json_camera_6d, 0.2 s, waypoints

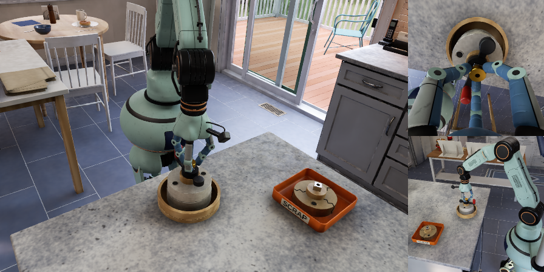R -32 66 795, -5 84 54, -92 17 -35, 24, tips 0 -17 146, 18 11 145, -19 11 146. Base. Camera 617, 5 -84 -53
{"arm": {"position": [-0.032, 0.066, 0.795], "rotation": [0.380, 0.519, -0.765, -0.923, 0.165, -0.346], "gripper": 0.024, "thumb": [0.000, -0.017, 0.146], "index": [0.018, 0.011, 0.145], "middle": [-0.019, 0.011, 0.146]}, "base": [0.000, 0.000, 0.000]}

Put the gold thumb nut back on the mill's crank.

{"arm": {"position": [-0.032, 0.067, 0.794], "rotation": [-0.080, 0.532, -0.843, -0.996, -0.084, 0.042], "gripper": 0.009, "thumb": [0.000, -0.009, 0.142], "index": [0.006, 0.007, 0.140], "middle": [-0.005, 0.003, 0.140]}, "base": [0.000, 0.000, 0.000]}
